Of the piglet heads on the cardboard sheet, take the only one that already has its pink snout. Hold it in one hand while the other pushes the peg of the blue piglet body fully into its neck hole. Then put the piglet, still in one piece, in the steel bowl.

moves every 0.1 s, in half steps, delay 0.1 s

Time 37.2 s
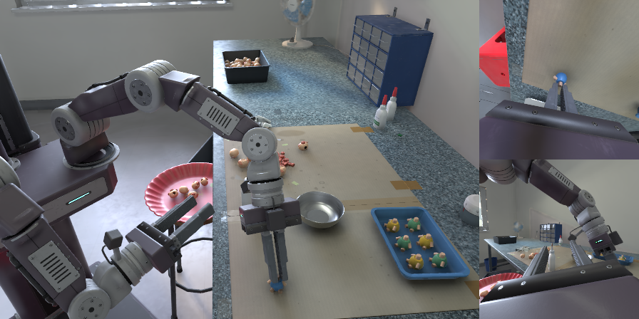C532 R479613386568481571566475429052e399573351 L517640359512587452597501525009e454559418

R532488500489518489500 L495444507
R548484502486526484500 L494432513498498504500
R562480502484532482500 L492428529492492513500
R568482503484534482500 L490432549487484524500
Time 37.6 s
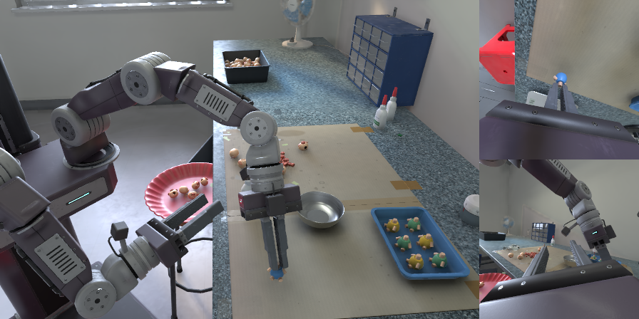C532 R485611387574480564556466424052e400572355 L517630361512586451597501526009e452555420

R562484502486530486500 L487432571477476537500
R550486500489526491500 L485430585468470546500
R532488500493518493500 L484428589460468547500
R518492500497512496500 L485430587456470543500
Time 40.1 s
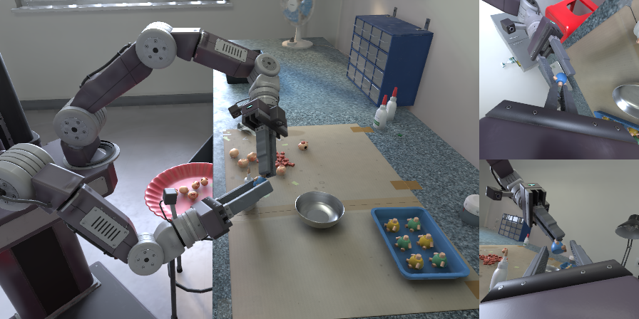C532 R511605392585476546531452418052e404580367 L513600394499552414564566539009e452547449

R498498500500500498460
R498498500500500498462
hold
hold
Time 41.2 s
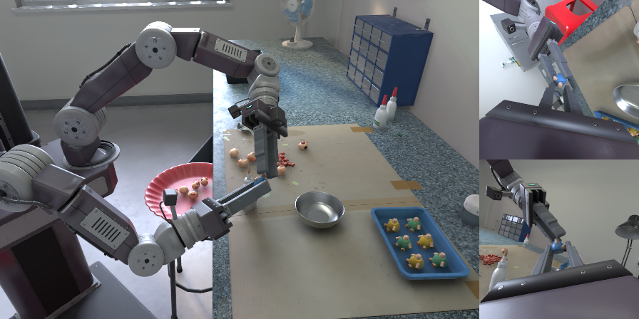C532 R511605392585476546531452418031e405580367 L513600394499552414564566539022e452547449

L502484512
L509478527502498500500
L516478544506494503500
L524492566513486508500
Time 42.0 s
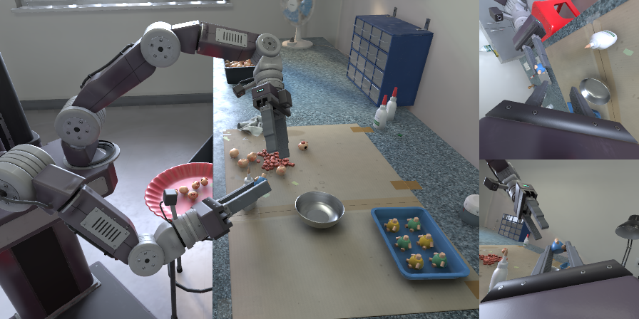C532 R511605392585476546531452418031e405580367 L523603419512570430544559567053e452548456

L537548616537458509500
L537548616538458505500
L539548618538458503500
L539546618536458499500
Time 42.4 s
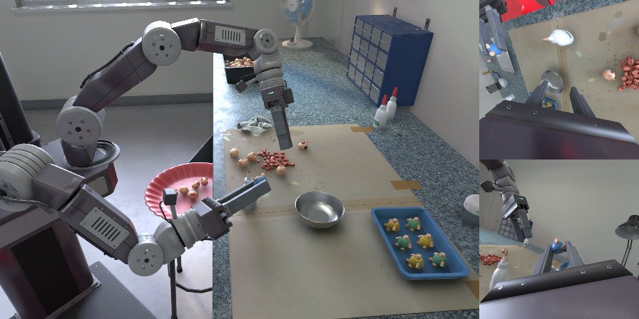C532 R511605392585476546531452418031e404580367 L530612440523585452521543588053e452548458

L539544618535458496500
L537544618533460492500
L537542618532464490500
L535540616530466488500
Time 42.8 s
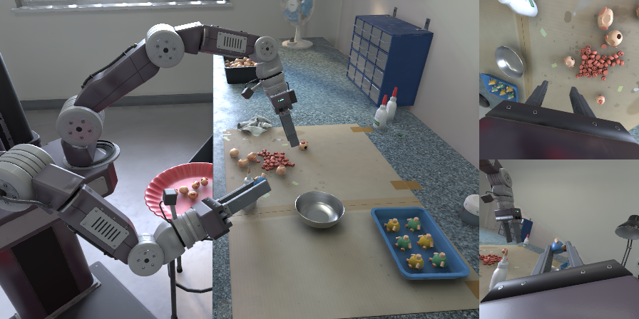C532 R511605392585476546531452418031e404580367 L538622465535592482495521598053e453550461

L536538612528468485500
L532534599526472485500
L526526582520480486500
L519518559516486488500
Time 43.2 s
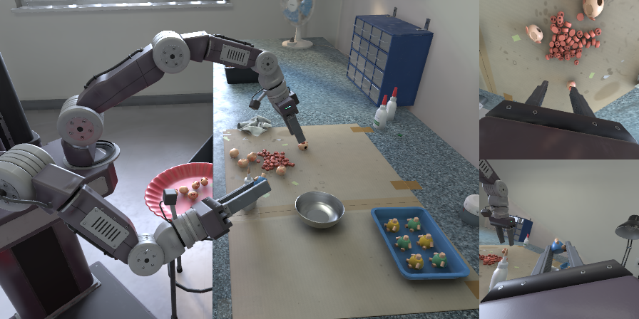C532 R511605392585476546531452418031e404580367 L546631489545589508474504596053e456556465

L511510538511490491500
L504506519
L501500508
hold
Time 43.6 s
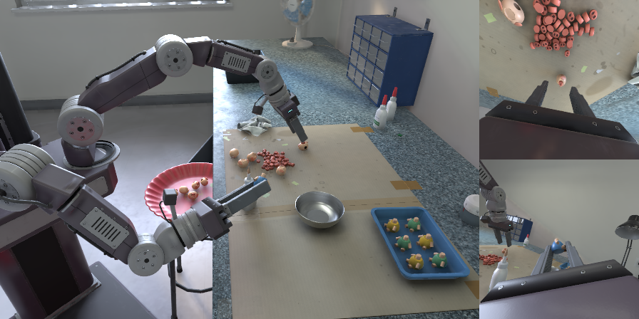C532 R511605392585476546531452418031e404580367 L548633495547587514470501595053e456557465

hold
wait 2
L500508500
L506518503500500498500
L509530505502498498500
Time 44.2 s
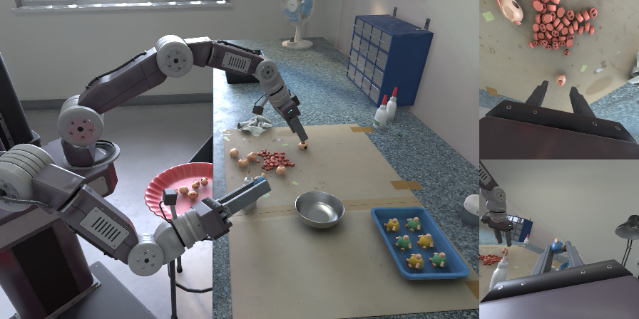C532 R511605392585476546531452418031e404580367 L548634495547587514470501595053e457559466

L513536508
L513538506
L513536508
L509528505
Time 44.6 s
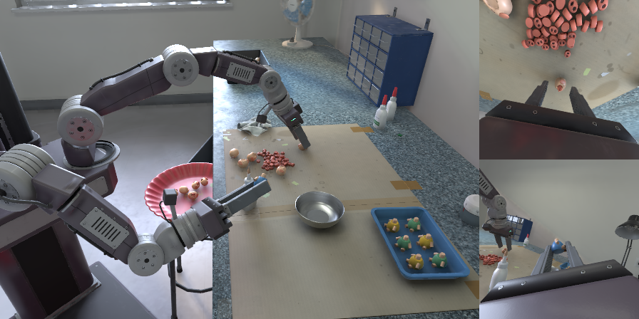C532 R511605392585476546531452418031e404580367 L551641496547587516469500595053e460565466

L505520505500500498500
L502508502
hold
hold
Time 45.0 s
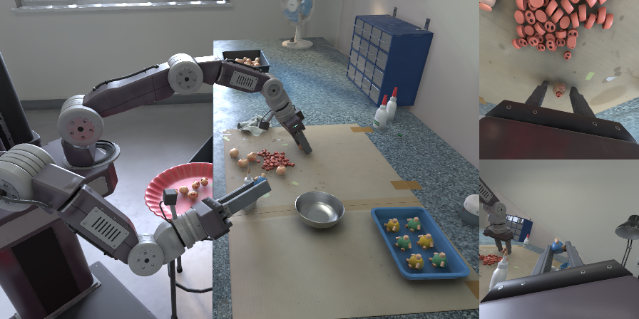C532 R511605392585476546531452418031e404580367 L553646497548586516469500595053e462570467

L496496499500500500460
L496498499500500500460
L498498500500500500460
L498498500500500500460
L496496499500500500473
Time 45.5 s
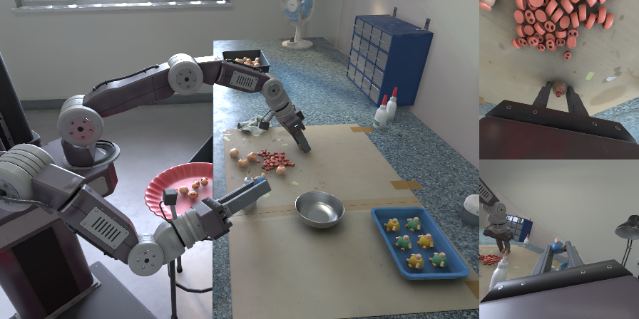C532 R511605392585476546531452418031e404580367 L553646497548586516469500595027e462570467

L496496499
hold
hold
L496486498
L494470497
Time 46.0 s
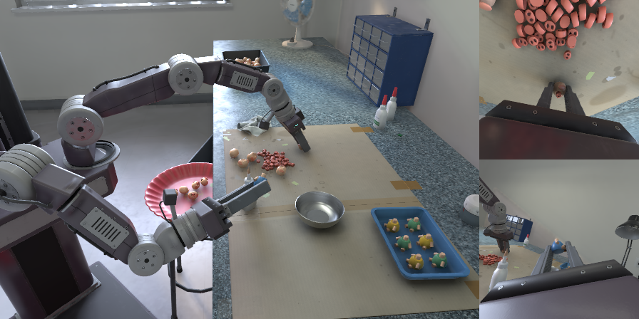C532 R511605392585476546531452418031e404580367 L553646497548587516469500595027e462570467

L489450494
L486442486500498502500
L483452461496490503500
L480472433493482509500
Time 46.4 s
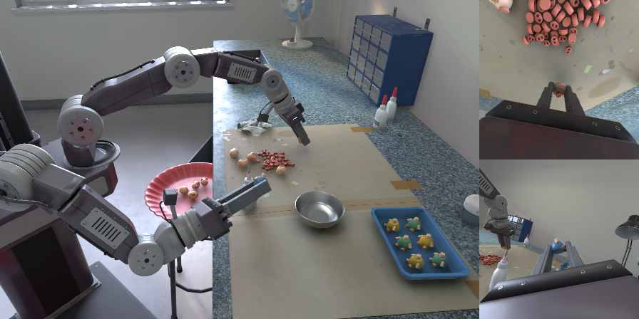C532 R511605392585475546531452418031e404580367 L552638496547587516469500595027e460564466

L478490408493474511500
L477500398494470511500
L475506398499468508500
L477506400501468506500
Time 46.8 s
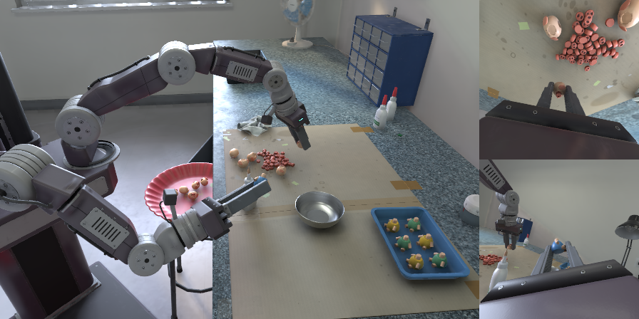C532 R511605392585476546531452418031e404580367 L548635476537591520450501587027e460559452

L478506402502468500500
L480506405504468497500
L481506411505470495500
L482506419507472493500
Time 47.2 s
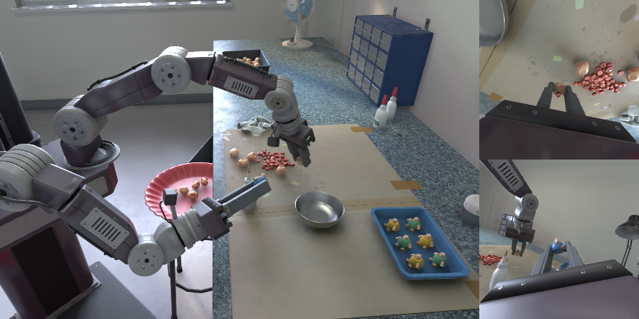C532 R511605392585476546531452418031e404580367 L544637455531590531432499573027e460560438

L486510436505478491500
L490514452505484491500
L491526473503490494500
L496534487
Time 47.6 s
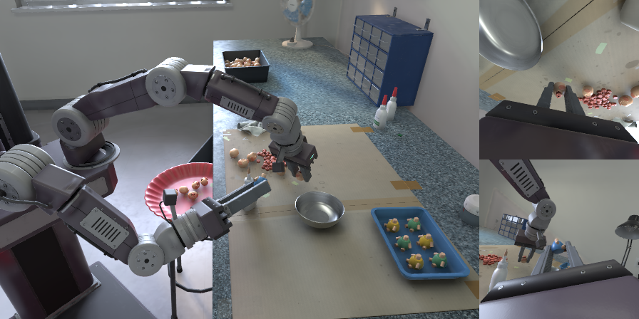C532 R511605392585476546531452418031e404580367 L541640443531586540422500562027e460564430

L499530496
L498522500498500500500
L496510499
L496502499500500500513
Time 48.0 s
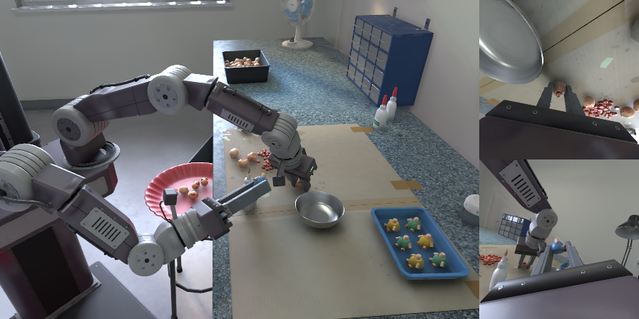C532 R511605392585476546531452418031e404580367 L542646442531586540421500561027e461566430

hold
hold
hold
hold
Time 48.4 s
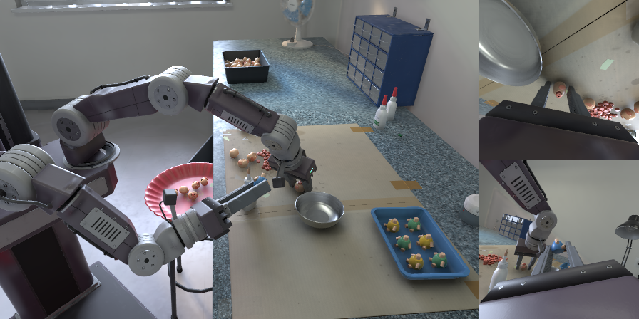C532 R511605392585476546531452418031e404580367 L541646442531586540421500561040e461567429

hold
L496494501500500500513
L496482499
L494468497500498500500
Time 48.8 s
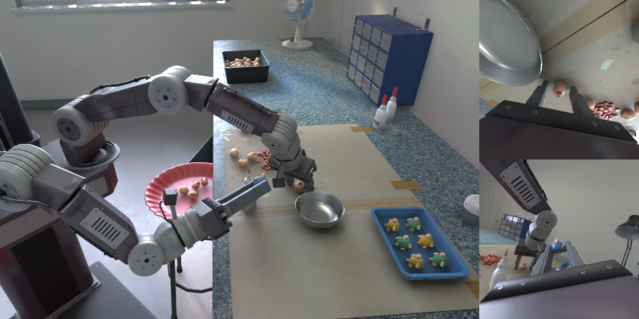C532 R511605392585476546531452418031e404580367 L541646442531586540421500561053e461566430

L493448493496494498500
L491436495493488495500
L490448497481472491500
L490470501471456490500
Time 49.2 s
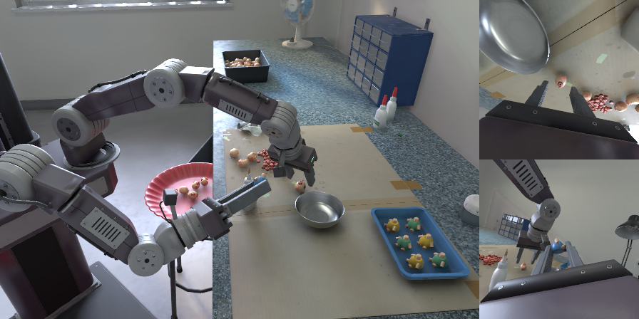C532 R511605392585475546531452418031e404580367 L540635441530587538417504556053e459561431

L492486503465446489500
L492494503463442487500
L492496501463440487500
L492496501463438489500
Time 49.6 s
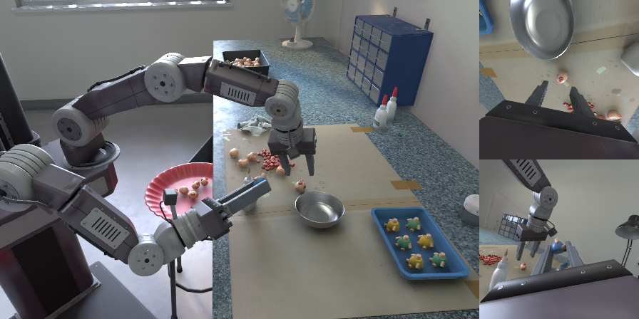C532 R511605392585476546531452418031e404580367 L539633441525593526404522516053e459559435

L494496501463438491500
L494496503465440491500
L496496501465440491500
L494496501465438493500
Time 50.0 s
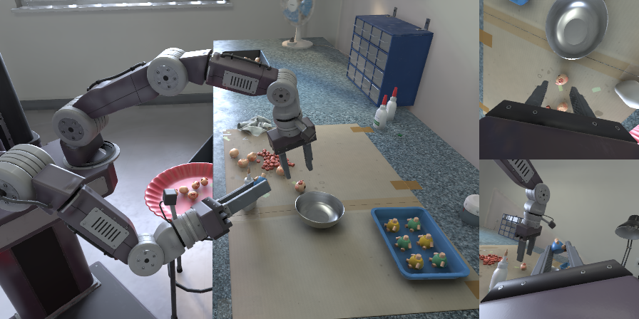C532 R511605392585476546531452418031e404580367 L538633442523597512410526466053e459558440

L494494501464438495500
L496494501466442496500
L496494501472450496500
L496494501478460497500
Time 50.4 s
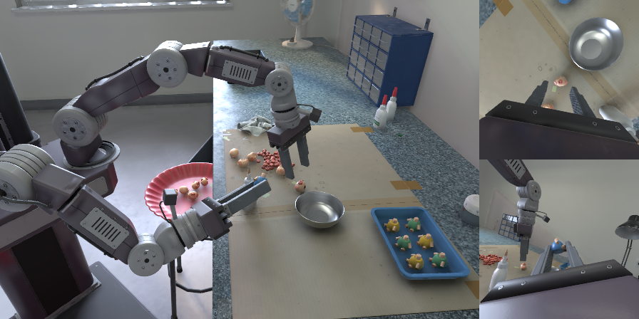C532 R511605392585476546531452418031e404580367 L538632442524597498435515426053e458555445

L496496501484474498500
L496498501490484501500
hold
L498496500500498500500
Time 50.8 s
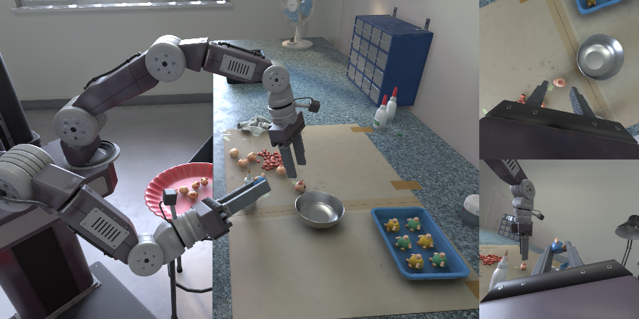C532 R511605392585476546531452418031e404580367 L538632442526596493449507414053e457554446

hold
hold
hold
L500510500
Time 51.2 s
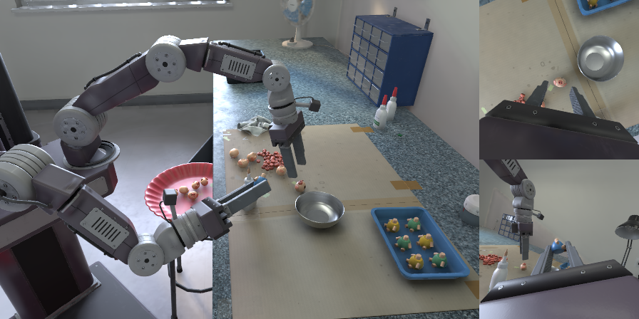C532 R511605392585476546531452418031e404580367 L538632442526596493450507414053e457554446

L502522498
L502532496500502500500
L504538497
L504542497498502498500
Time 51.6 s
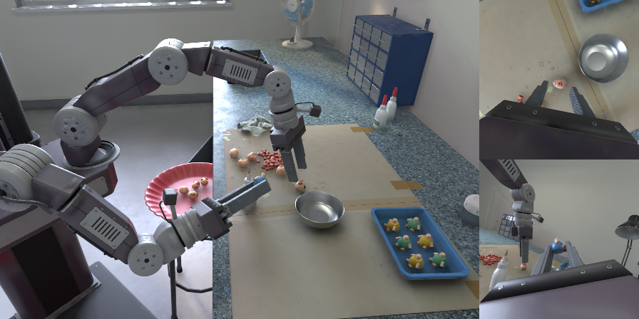C532 R511605392585476546531452418031e404580367 L539636442525596493449507414053e459556446

L504540497498502498500
L502532496500502500500
L502520496
L500510498
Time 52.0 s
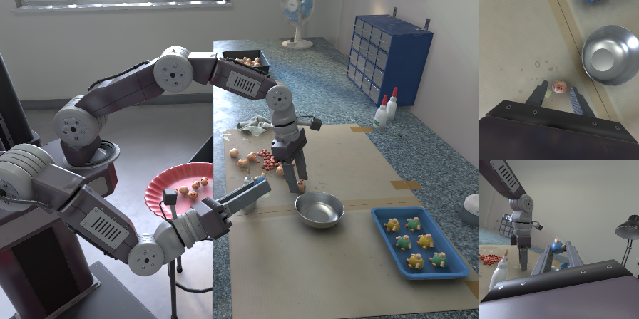C532 R511605392585476546531452418031e404580367 L540645441525596492448507415053e461561446

hold
hold
hold
L498496500500500498460
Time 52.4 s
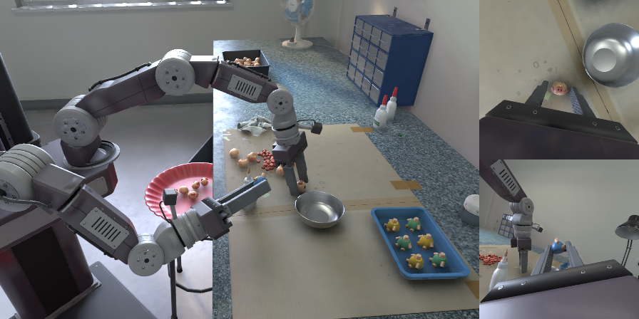C532 R511605392585476546531452418031e404580367 L540646441525596492448507415053e462562446

L498496500500500498460
L496496499500500500460
L496498499500500500490
L498498500500500500490
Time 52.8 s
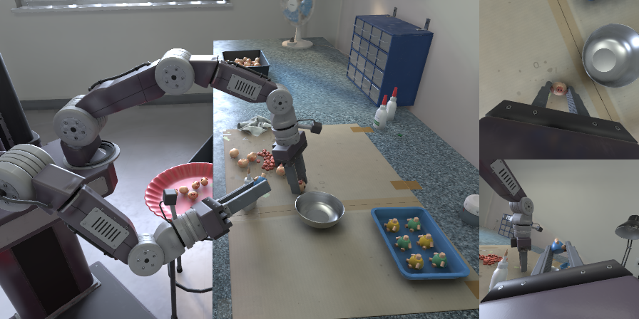C532 R511605392585476546531452418031e404580367 L540646441526596492448507415038e461561446

L498498500500500500490
hold
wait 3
R496500499494502497500 L496484501
R496500498486504496500 L496468501
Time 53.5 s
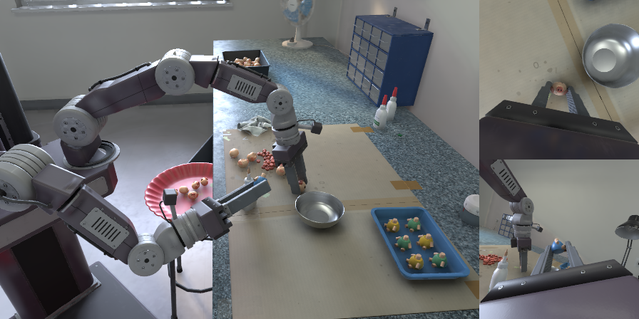C532 R511605392585476546530452418031e404580367 L540646441526596492448507415038e461561446

R495502493475506491500 L494448501
R493504491464508485500 L490436497500504500500
R491508489454510482500 L484432484502516500500
R492508487446512479500 L474440468504530501500
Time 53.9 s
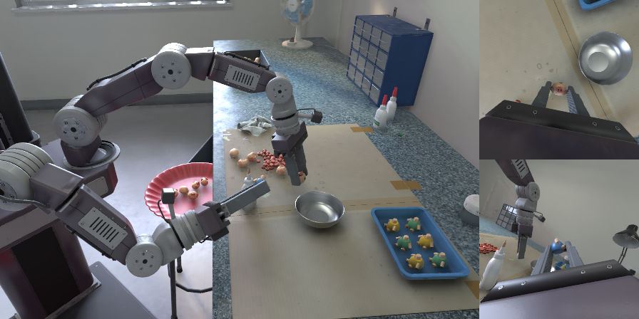C532 R511606390586478547522433429031e404579366 L539635441526596492446507416038e458556446

R492508485445512477500 L464450451506548501500
R492508487445510477500 L456460438506560499500
R491508489443510476500 L450468433506566499500
R492508487445510477500 L450470433506566499500
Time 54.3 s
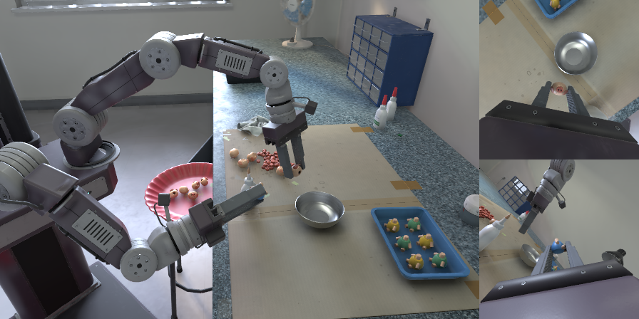C532 R510608388586482547506411456031e404578364 L533626431523597488423511437038e454550443

R492508487446508479500 L450472433506566499500
R491508489450506479500 L450472431504568497500
R493506491458504482500 L450472431504568497500
R493504493467504488500 L450472433504566497500
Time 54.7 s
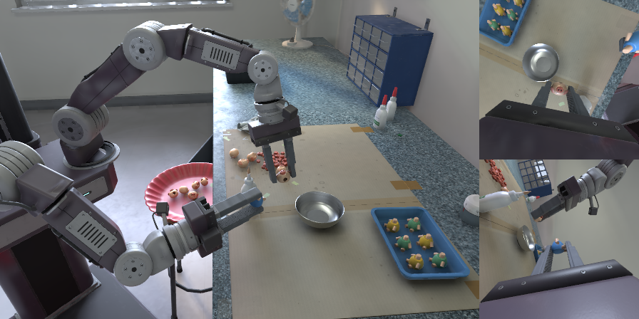C532 R508610385587487548489401494031e403576362 L524621417518597483403515481038e449544438

R495500493479504491500 L456474438502560496500
R496500498487502494500 L459478444501552496500
L466482449500536498500
L472488454500522500500
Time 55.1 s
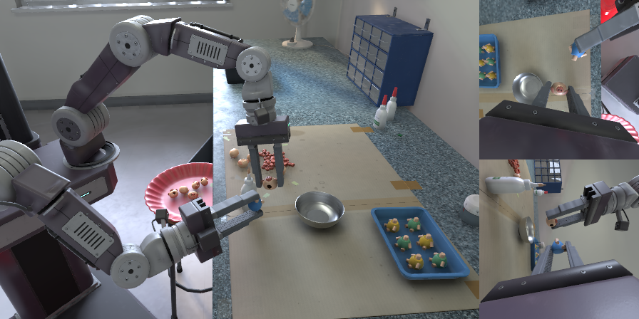C532 R508611384587489548482402511031e402575361 L515616404513597478405518524038e444540434

R496498499500500500500 L479492463500512500500
L487494474
L492496487
hold
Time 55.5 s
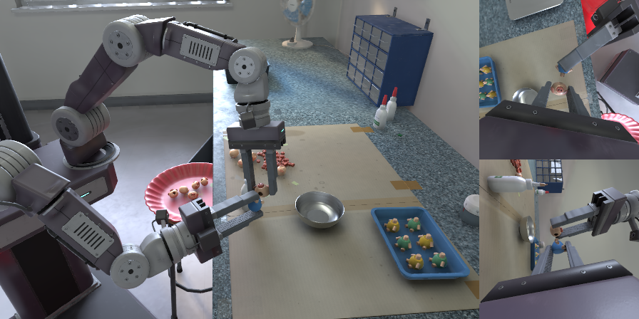C532 R508611384587490548481403512031e402575361 L511614396510597477408518535038e443540431

hold
hold
R499498504504502499500
R501498508506504497500 L498498500
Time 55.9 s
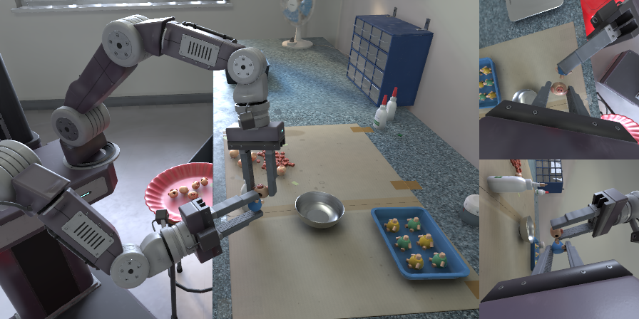C532 R508611384587489548481403512031e402575361 L510614395510597477408518535038e443540431

R501498508
R499498508
R499496508
R501496508
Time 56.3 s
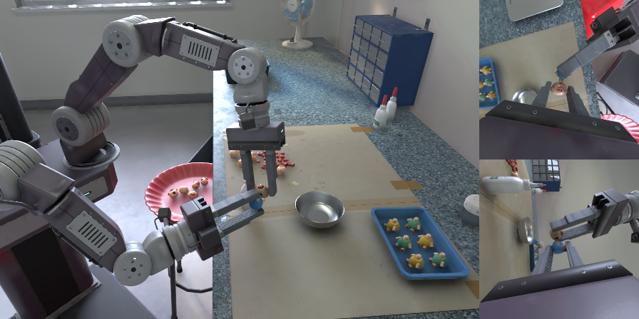C532 R508611386588487546480402510031e403576363 L510614395510597477408518534038e443540431

R501498508
R501498508
R499498508
R499498506
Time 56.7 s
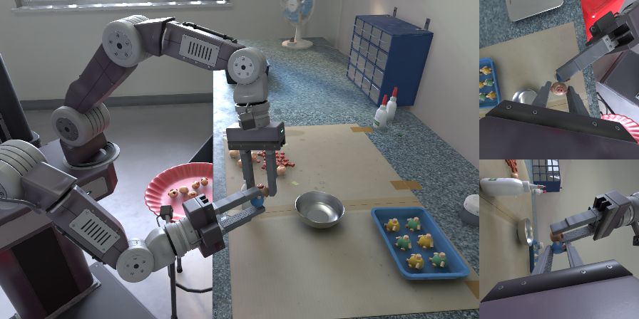C532 R509611388588487546480402510031e403576364 L510614395510597477408518534038e443540431

hold
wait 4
R498496504
R499496508
R501496510
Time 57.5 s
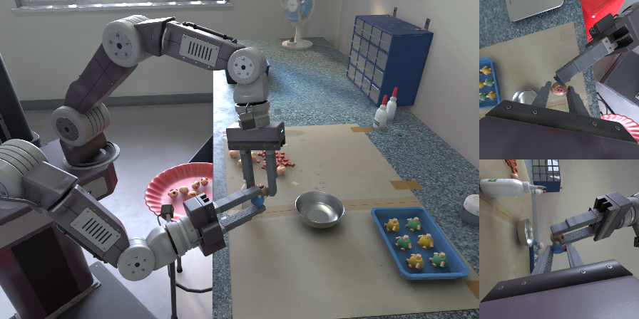C532 R509611388588487546480402510031e403576365 L510614395510597477408518535038e443540431

R500494512
R500494512
R500494514
R502494516
